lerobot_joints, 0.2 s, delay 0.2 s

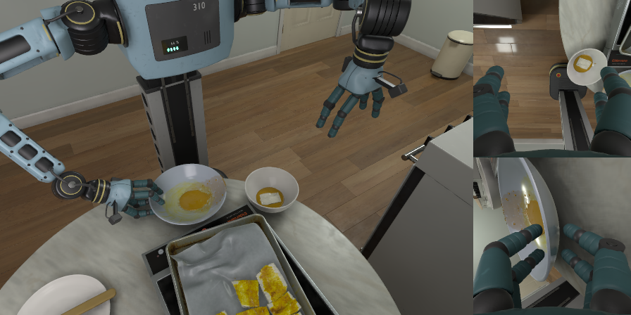R joints 60 86 -114 112 -17 29 -127, 318 -229 37, 21 79 -57, -14 -55 -82, 24, tips 18 -19 131, 19 21 131, -19 20 131, -19 -18 131. L joints 103 38 -92 81 -81 98 -46, 536 192 307, 0 0 -100, 0 -100 0, 112, tips 19 66 131, 19 -66 131, -19 -66 131, -19 66 131. Torso joints 702. Camera 868 -299 719, -60 36 -71, 51 86 0
{"right_j1.pos": 59.6, "right_j2.pos": 85.8, "right_j3.pos": -113.8, "right_j4.pos": 111.5, "right_j5.pos": -16.6, "right_j6.pos": 29.3, "right_j7.pos": -127.3, "right_grip.pos": 21, "right_thumb_x.pos": 18.5, "right_thumb_y.pos": -18.9, "right_thumb_z.pos": 130.8, "right_index_x.pos": 18.6, "right_index_y.pos": 21.0, "right_index_z.pos": 130.8, "right_middle_x.pos": -18.6, "right_middle_y.pos": 19.8, "right_middle_z.pos": 130.9, "right_ring_x.pos": -18.6, "right_ring_y.pos": -18.2, "right_ring_z.pos": 130.8, "left_j1.pos": 103.1, "left_j2.pos": 37.8, "left_j3.pos": -91.8, "left_j4.pos": 81.4, "left_j5.pos": -80.7, "left_j6.pos": 97.7, "left_j7.pos": -45.9, "left_grip.pos": 100, "left_thumb_x.pos": 18.6, "left_thumb_y.pos": 66.1, "left_thumb_z.pos": 131.0, "left_index_x.pos": 18.6, "left_index_y.pos": -66.1, "left_index_z.pos": 131.0, "left_middle_x.pos": -18.6, "left_middle_y.pos": -66.1, "left_middle_z.pos": 131.0, "left_ring_x.pos": -18.6, "left_ring_y.pos": 66.1, "left_ring_z.pos": 131.0, "t1.pos": 702.3}

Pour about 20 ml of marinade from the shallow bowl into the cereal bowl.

{"right_j1.pos": 62.1, "right_j2.pos": 96.2, "right_j3.pos": -110.4, "right_j4.pos": 115.8, "right_j5.pos": -24.9, "right_j6.pos": 36.7, "right_j7.pos": -118.9, "right_grip.pos": 20, "right_thumb_x.pos": 18.5, "right_thumb_y.pos": -19.1, "right_thumb_z.pos": 130.9, "right_index_x.pos": 18.6, "right_index_y.pos": 19.5, "right_index_z.pos": 131.2, "right_middle_x.pos": -18.6, "right_middle_y.pos": 19.0, "right_middle_z.pos": 130.9, "right_ring_x.pos": -18.6, "right_ring_y.pos": -18.7, "right_ring_z.pos": 131.0, "left_j1.pos": 103.1, "left_j2.pos": 37.8, "left_j3.pos": -91.8, "left_j4.pos": 81.4, "left_j5.pos": -80.7, "left_j6.pos": 97.7, "left_j7.pos": -45.9, "left_grip.pos": 100, "left_thumb_x.pos": 18.6, "left_thumb_y.pos": 66.1, "left_thumb_z.pos": 131.0, "left_index_x.pos": 18.6, "left_index_y.pos": -66.1, "left_index_z.pos": 131.0, "left_middle_x.pos": -18.6, "left_middle_y.pos": -66.1, "left_middle_z.pos": 131.0, "left_ring_x.pos": -18.6, "left_ring_y.pos": 66.1, "left_ring_z.pos": 131.0, "t1.pos": 702.3}
